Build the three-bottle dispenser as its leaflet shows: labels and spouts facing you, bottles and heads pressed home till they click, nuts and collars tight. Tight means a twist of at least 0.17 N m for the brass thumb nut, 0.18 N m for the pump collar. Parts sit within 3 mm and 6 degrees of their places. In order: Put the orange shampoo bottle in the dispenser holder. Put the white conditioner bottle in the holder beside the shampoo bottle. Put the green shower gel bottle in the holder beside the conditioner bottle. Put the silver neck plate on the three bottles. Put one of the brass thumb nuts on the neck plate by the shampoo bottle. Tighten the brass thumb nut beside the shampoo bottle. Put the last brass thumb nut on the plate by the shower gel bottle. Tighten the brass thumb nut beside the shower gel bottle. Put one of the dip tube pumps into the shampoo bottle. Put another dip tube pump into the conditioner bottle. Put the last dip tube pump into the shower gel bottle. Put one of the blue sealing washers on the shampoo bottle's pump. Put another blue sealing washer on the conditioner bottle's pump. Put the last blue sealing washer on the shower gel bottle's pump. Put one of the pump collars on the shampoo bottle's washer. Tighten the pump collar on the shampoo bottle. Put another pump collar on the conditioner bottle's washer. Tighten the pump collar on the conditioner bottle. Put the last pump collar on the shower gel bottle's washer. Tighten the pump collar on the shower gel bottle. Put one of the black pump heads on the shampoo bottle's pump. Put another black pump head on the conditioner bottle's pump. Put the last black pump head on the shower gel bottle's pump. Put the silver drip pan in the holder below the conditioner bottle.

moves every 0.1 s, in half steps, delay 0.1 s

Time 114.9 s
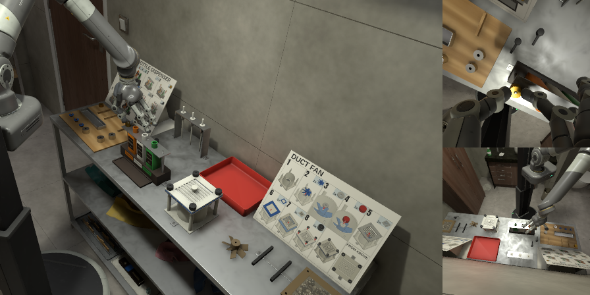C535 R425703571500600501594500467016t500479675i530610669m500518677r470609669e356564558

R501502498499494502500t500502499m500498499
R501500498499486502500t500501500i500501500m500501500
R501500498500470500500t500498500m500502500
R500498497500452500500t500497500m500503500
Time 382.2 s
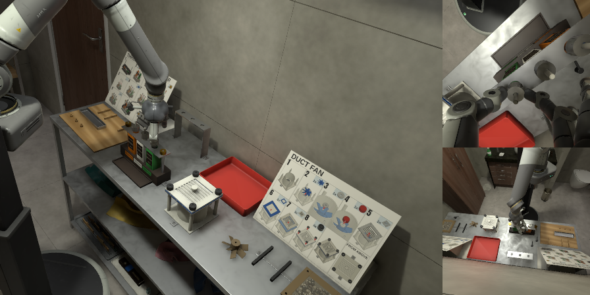C535 R458701537500600500514500599026t500473676i530611668m500523677r470606671e400552523

R500500500500606500500i500492505
R500500500500606500500i500492505r500503498
R500500500500606500500
R500500500500606500500e474518548
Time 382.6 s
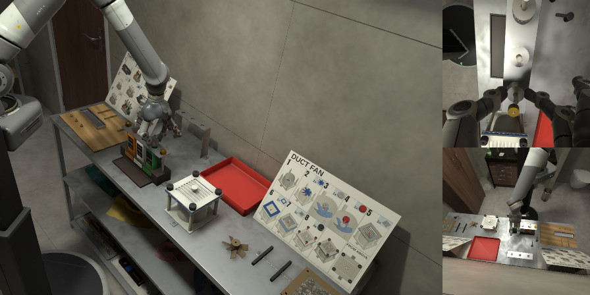C535 R458701537500600500582500557026t500473676i530602674m500523677r470603673e396555532

R500500500500606500500
R500500500500604500500
R500500500500604500500
R500500500500606500500
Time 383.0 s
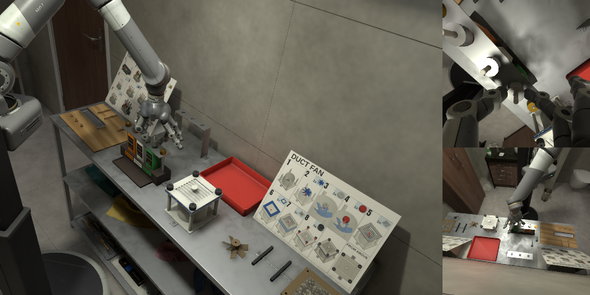C535 R458701537500600500598500479026t500473676i530600675m500523678r470605673e390560542

R500500500500606500500
R500500500500606500500
R498500499500606500500
R498500499500606500500
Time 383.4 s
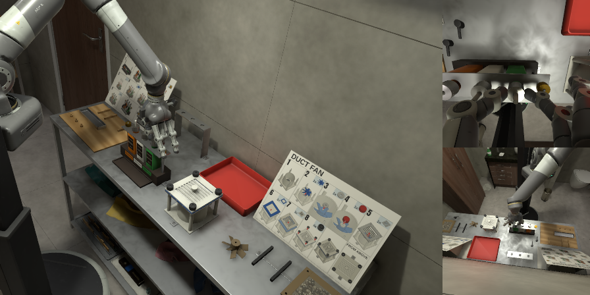C535 R458701537500600500551500414026t500473676i530600675m500523678r470605672e385567551

R500500500500606500500e471548546
R500500500499606502500
R500500500499604502500
R498500499498606499500
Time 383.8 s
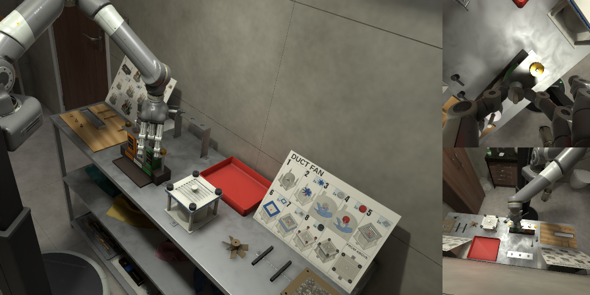C535 R458701537499600500472500404026t500474676i530600675m500523678r470605672e379578561

R498500499498604499500
R498500499500588500500
R498500499500566500500
R498500499500536500500
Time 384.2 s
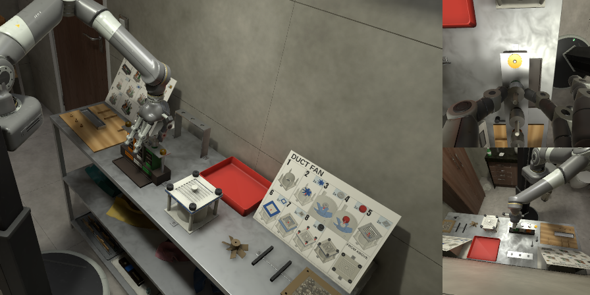C535 R458701537500600500416500446026t500474676i530600675m500523678r470605672e375587567

hold
R500500500500500500500
hold
R498500499500498500500t500507498m500490497r500502498
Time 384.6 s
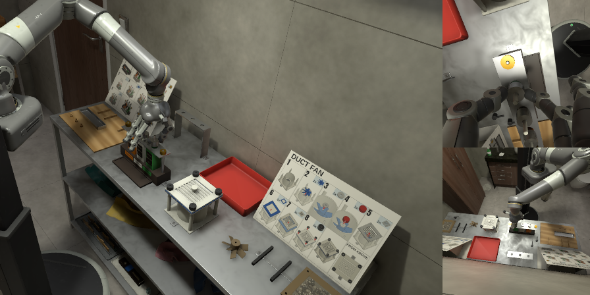C535 R458701537500600500411500455026t500474676i530600675m500523678r470605672e375587567

R498498499500492500500t500502499m500496499r500501499
R498496499500482500500t500499500m500501500r500501500
R500496500500462500500t500498500m500502500
R500494500500442500500t500497500m500504500
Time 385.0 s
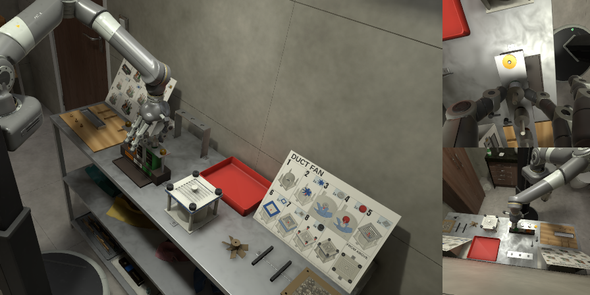C535 R458701537500600500419500441030t500471676i530600675m500525678r470603673e375585566

R500496500500420500500t500497500
R501498498500404500500i500502499m500503500
R500500500502398501500t500499500i500513492r500511493
R500498500502396501500i500514491m500502500r500513491
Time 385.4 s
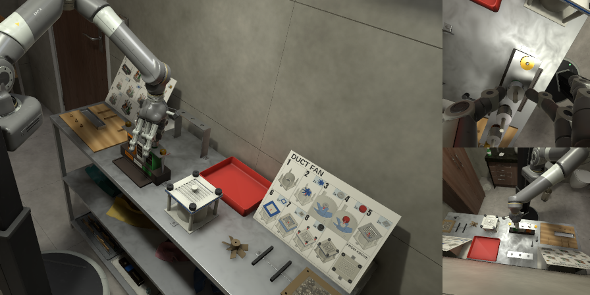C535 R458700537500600500475500403036t500469676i530603673m500528678r470607671e380575559

R502498501500396500500i500513491r500515489
R502498501501396498500i500512491
R500500500500396500500i500511491r500508493e523464462
R501500498500396500500i500509493r500505496
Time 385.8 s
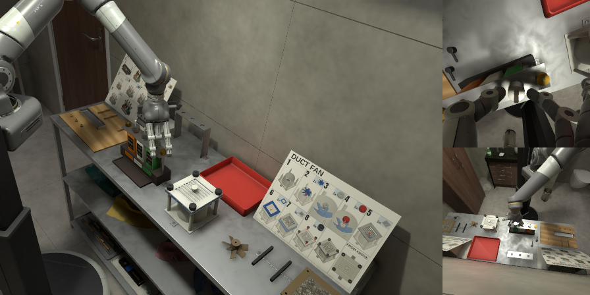C535 R458700537500600500553500415037t500469676i530619662m500529678r470620661e385566550

R502500501500396500500r500505496
R502498501500396500500
R500498500500396500500i500501499
R500498500502398501500r500502498
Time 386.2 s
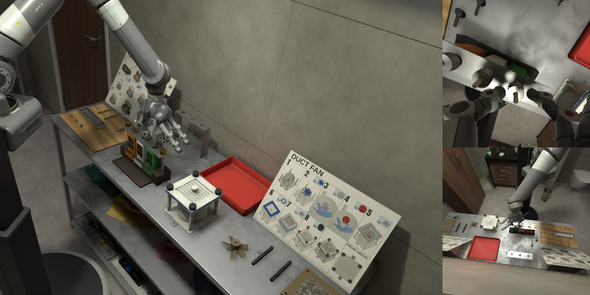C535 R458700537500600500598500480037t500469676i530624657m500529678r470623659e391559540

R500500500502398501500e523480462
R500500500500396500500
R499500502500396500500
R499498502500396500500
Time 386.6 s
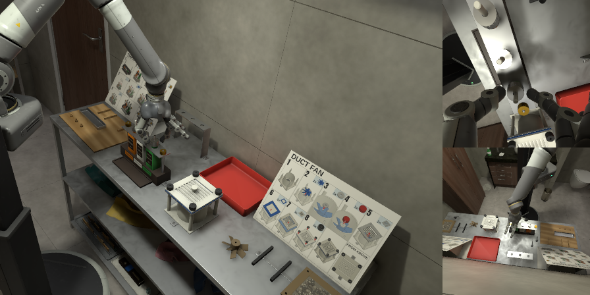C535 R458700537500600500582500557037t500469676i530625657m500529678r470623659e396555531

R500500500500396500500
R500500500500398500500
R498500499500398500500
R497500500500400500500
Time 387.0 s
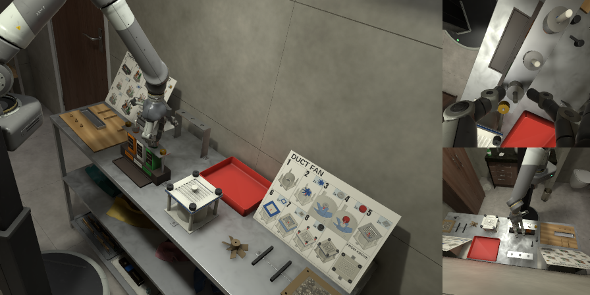C535 R458700537500600500506500600037t500469676i530625657m500529678r470623659e401552522

R500502500500414500500
R500506500500434500500
R500504500500464500500
hold
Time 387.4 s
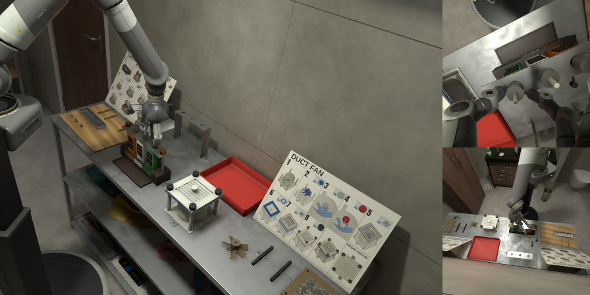C535 R458701537500600500466500594037t500469676i530625657m500529678r470623659e404552517

hold
hold
Rt500506500m500495500r500502498
hold
Rm500495500
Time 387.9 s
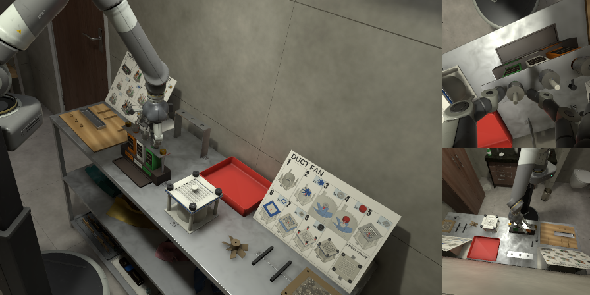C535 R458701537500600500466500594031t500472676i530625657m500526678r470622659e404552517

Rt500500499m500495500
R499500502t500499500m500495500
Rt500506498i500499501m500494498r500502498
Rt500516495i500495504m500482493r500499501
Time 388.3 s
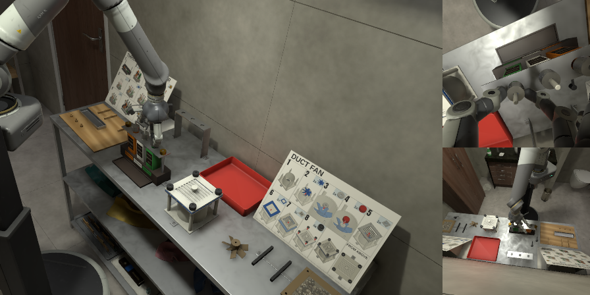C535 R458701538500600500466500594028t500471676i530625657m500523678r470622659e404552517

Rt500524491i500493506m500471486r500495504
R500500500500514500500t500525490i500493506m500468485r500492506
R499500502500540500500i500492506r500491507
R499500502500568500500i500492506m500468485r500492506
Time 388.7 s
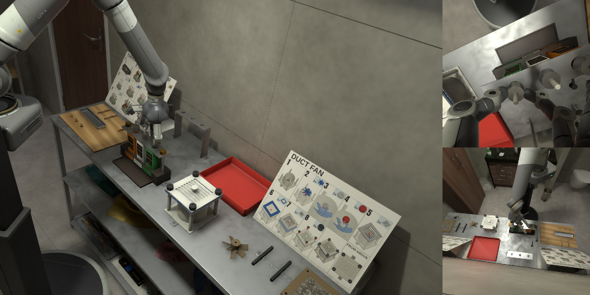C535 R458701537500600500474500597024t500474675i530618663m500522677r470615665e403552518

R499500502500590500500i500492506r500492505e480506538
R499500502500600500500i500492505r500495503
R499500502500604500500i500492505r500496502
R499500502500606500500i500493504r500494503
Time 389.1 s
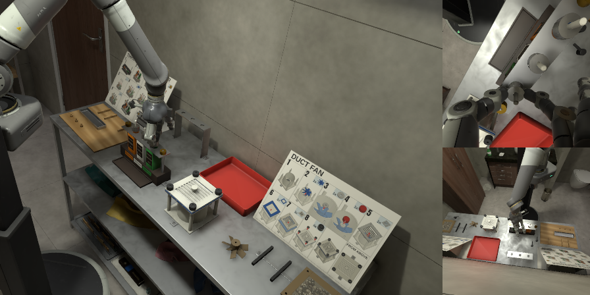C535 R458701537500600500551500586024t500474675i530607670m500522677r470607671e399553526

R500500500500604500500i500492504
R500498500500604500500r500494503
R500498500500604500500i500494503r500494503e474520548
R499500502500604500500i500494503r500494503
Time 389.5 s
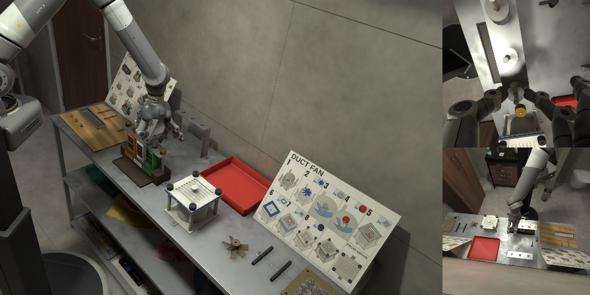C535 R458701537500600500595500533024t500474675i530600674m500522677r470601674e394557536

R499500502500604500500
R500498500500604500500
R500498500500604500500
R500500500500604500500
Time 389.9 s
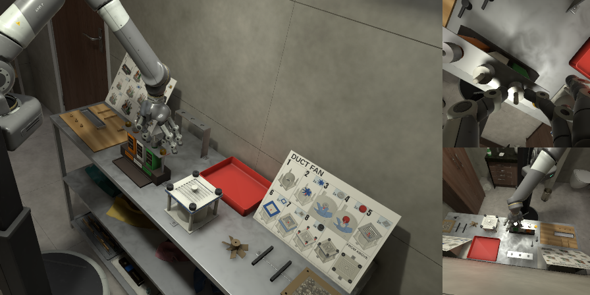C535 R458701537500600500589500454024t500474675i530595676m500522677r470596676e388562546

R500498500500604500500
R500498500500596500500
R500500500500582500500
R501498498500566500500
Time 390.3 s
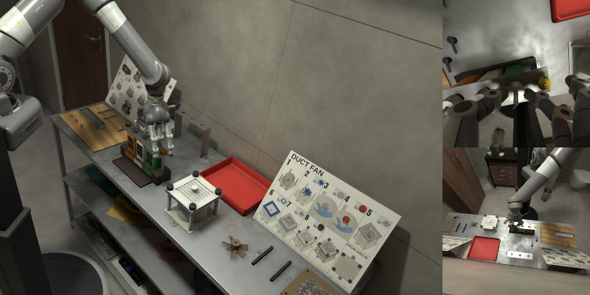C535 R458702537500600500533500406024t500474675i530595677m500522677r470596676e383569554

R501498498500548500500
R501498498500538500500e489520517
R501498498500536500500
R501498498500536500500
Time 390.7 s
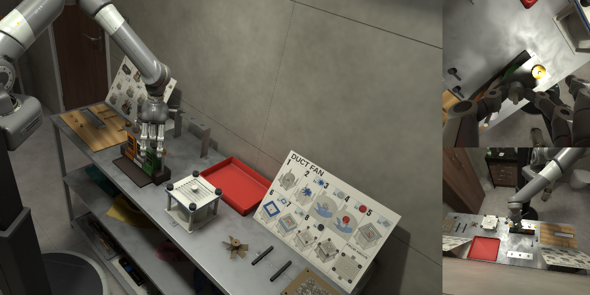C535 R458702537500600500492500400024t500474675i530595677m500522678r470596676e381574558

R501498498500534500500
R501498498500534500500
R501498498500536500500
R500498497500536500500
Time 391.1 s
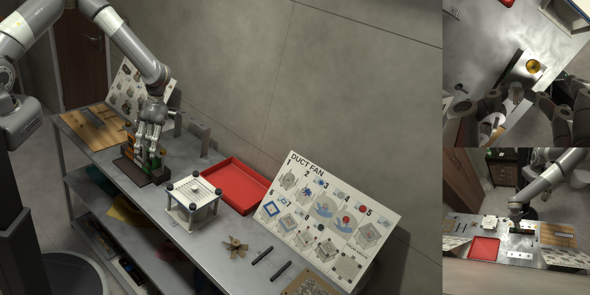C535 R458702537500600500469500405024t500475675i530595677m500522678r470596676e379578561

R500498497500536500500
R498498499500536500500
R500498497500536500500
R500500497500536500500
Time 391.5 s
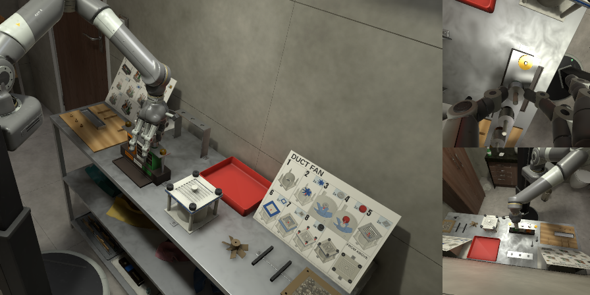C535 R458702537500600500444500417024t500474675i530595677m500522677r470596676e378581563

R498500499500536500500
R498498499500538500500
R498500499500538500500
R500500497500532500500
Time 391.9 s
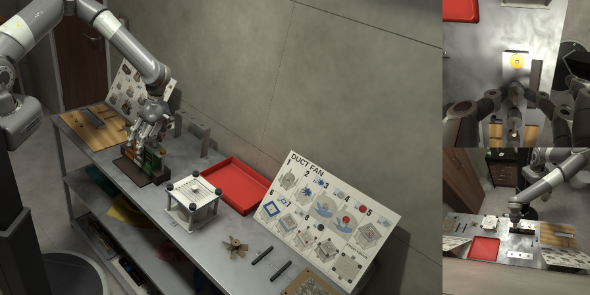C535 R458702537500600500424500435025t500474675i530595677m500522678r470596676e376585565

R500498497500524500500
R501500496500516500500
R501500496500514500500
R502498494500514500500
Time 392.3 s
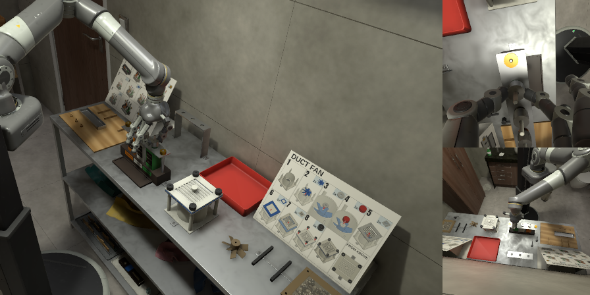C535 R457702538500600500415500447024t500475675i530595677m500522677r470596676e375586566

R502498494498514499500
R501498493498512499500
hold
R502498491
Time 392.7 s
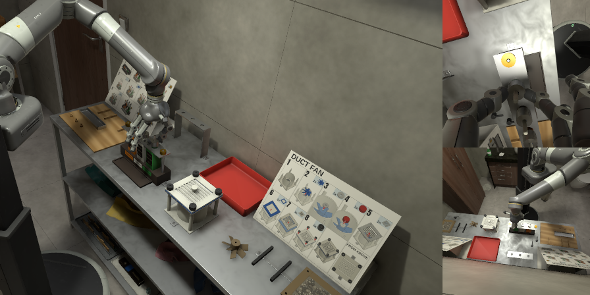C535 R457702538500600500411500454024t500475675i530595677m500522677r470596676e374587567

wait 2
R501500498500500500500
hold
R500498497
Rt500522492m500467484r500499500
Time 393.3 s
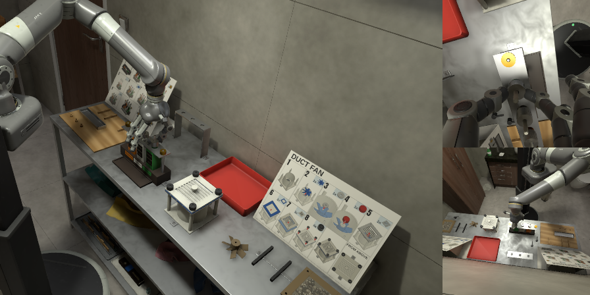C535 R457702538500600500411500454024t500475675i530595677m500522677r470596676e374587567

R500500500500500500500
hold
hold
hold
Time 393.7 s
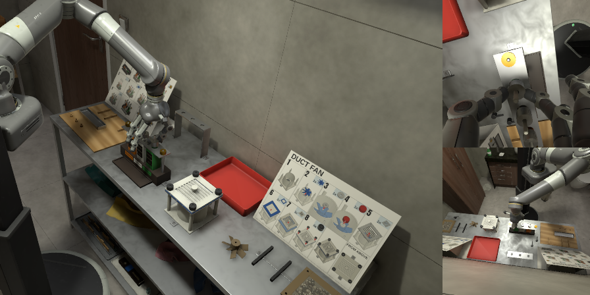C535 R457702538500600500411500453024t500475675i530595677m500522678r470595676e374587567

Rt500515495m500476490
Rt500504499m500493498
Rt500499500m500501500
Rt500498500m500502500
Rt500497500m500503500
Rt500496500i500502499m500504500r500502499
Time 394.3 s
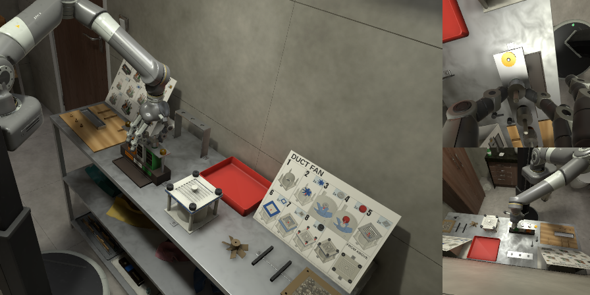C535 R457702538500600500411500454029t500473676i530595677m500525678r470595676e374587567

Rt500493500i500516491m500506500r500515492
Ri500522487r500517491
R500500500t500497500i500522486r500516490
Rt500499500i500515489r500515489
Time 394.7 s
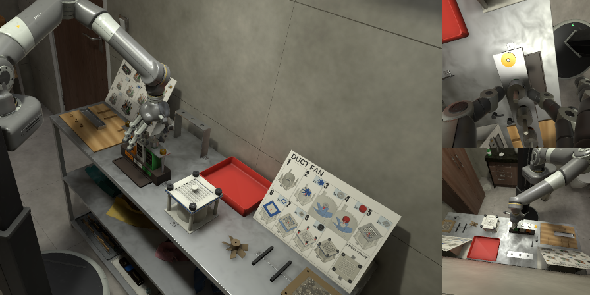C535 R457702538500600500411500454041t500467676i530617664m500531678r470612667e374587567

Ri500509493r500513490
Ri500506495r500509493
Rr500506496
hold
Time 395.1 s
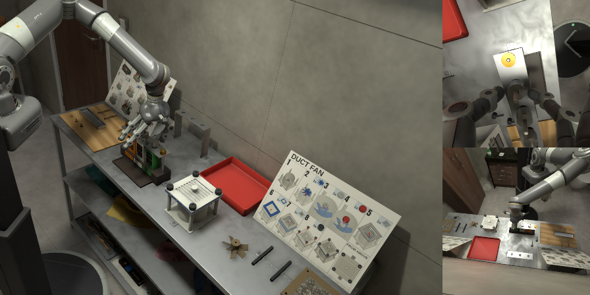C535 R457702538500600500411500454041t500467676i530624658m500531678r470624658e374587567

hold
R501478496500502500500
R501452493
R499434504500494500500
R497432526499484502500
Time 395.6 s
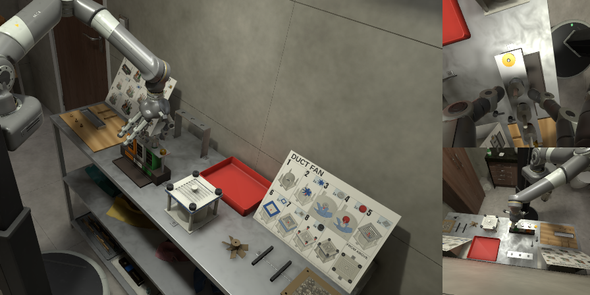C535 R457693538500600501412501453041t500467676i530623658m500531678r470624657e372581565

R496450563499466502500
R492476593500450500500
R490490605500444500500
R490492605500444500500
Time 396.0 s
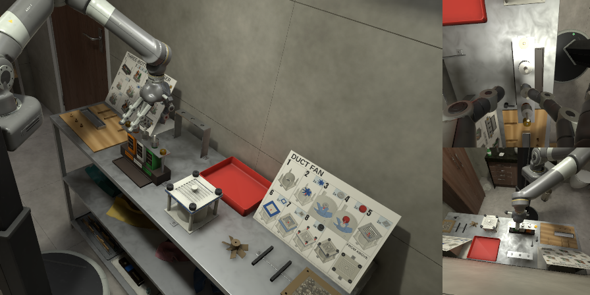C535 R456686553500600500428500430041t500467676i530623658m500531678r470624657e366576564

R490494605500442500500
R490498602500440500500
R491510598500436500500
R492526591503434500500
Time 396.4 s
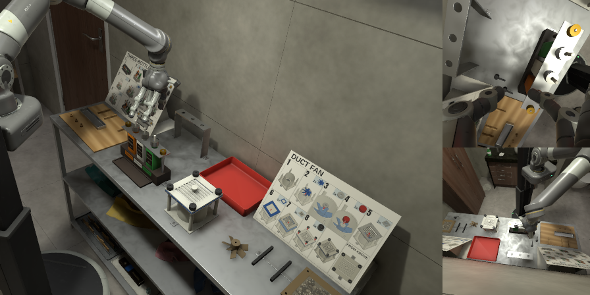C535 R454685576500600499467499406041t500467676i530623658m500531678r470624657e365576565

R492544578503434500500
R494558562502432501500
R497574546503432500500
R498588532503434500500
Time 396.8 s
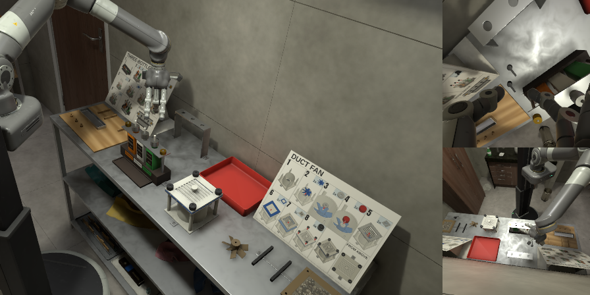C535 R452696592499600499519499402041t500467676i530623658m500531678r470624657e370582566

R497600516501438498500e530546511
R498602506501442498500e528548510
R498600499503446500500e532546505
R501590496503452500500e533540501
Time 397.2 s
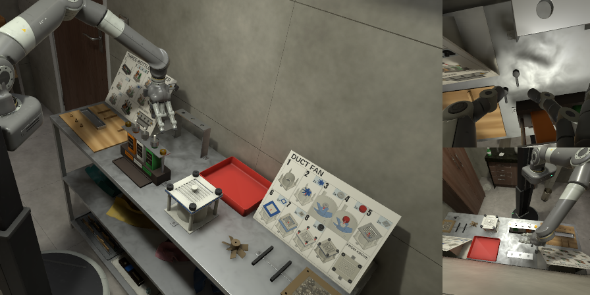C535 R452717596500600499562500422041t500467676i530623658m500531678r470624657e377593568

R501570496501464498500
R500546497501476498500
R500524497
R500508500501498498500
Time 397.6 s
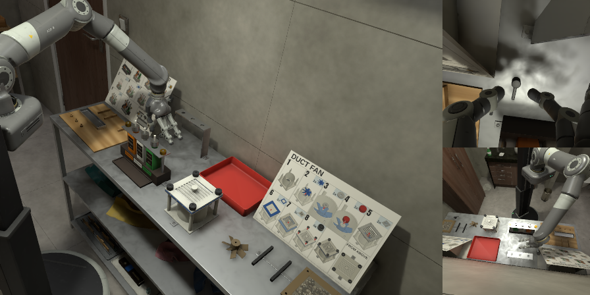C535 R452731595500600500580500439041t500467676i530623658m500531678r470624657e381599568

hold
hold
R500512500
R501524498
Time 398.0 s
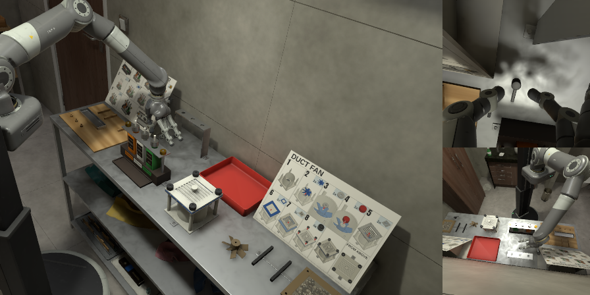C535 R452732595500600500580500440041t500467676i530623658m500531678r470624657e381599568

R501532498
R500532500
R500526500
R501518498
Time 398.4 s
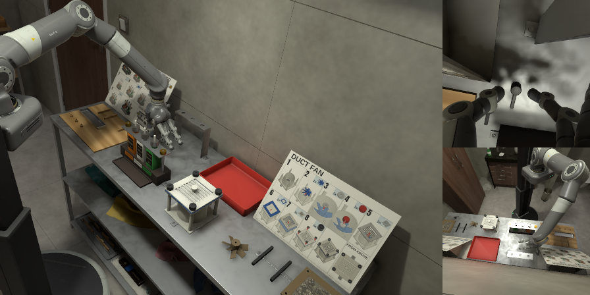C535 R452738595500600500580500439041t500467676i530623658m500531678r470624657e383604569

R501510498
hold
hold
hold
Rt500508500m500492500
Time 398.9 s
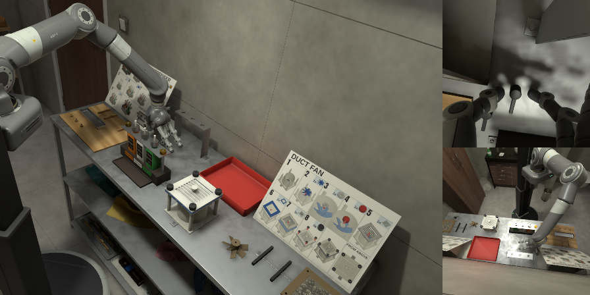C535 R452740595500600500580500439041t500467676i530623658m500531678r470624657e384605569

Rt500512500m500488500
Rt500512500m500488500
Rt500502500m500498500
Rt500506498i500499501m500491497r500497502
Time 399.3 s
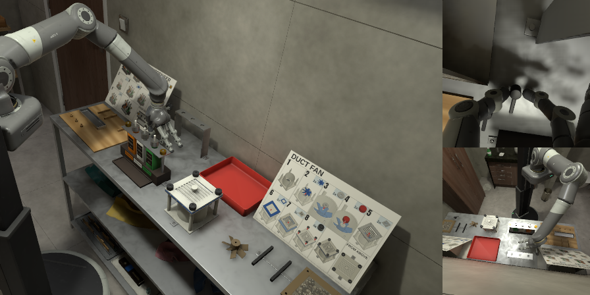C535 R452740595500600500580500439020t500477676i530623658m500520678r470624657e383605569

Rt500501500i500501499m500498500r500500499
Rt500507498i500499500m500490497r500498502
Rt500511496i500496503m500484494r500494505
Rt500514495i500493506m500479491
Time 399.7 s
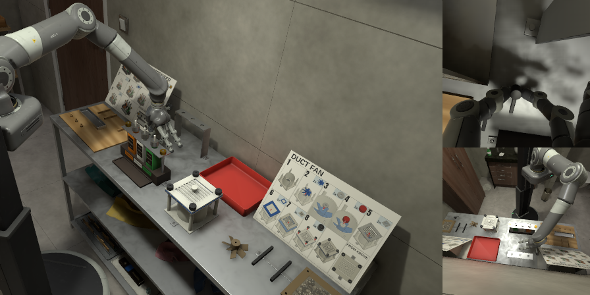C535 R452740595500600500580500439016t500479675i530619662m500518677r470622659e383605569

Ri500493505r500492506
R500494500i500495504r500492506
R500486500i500495503r500492505
R500476500i500494504r500492505
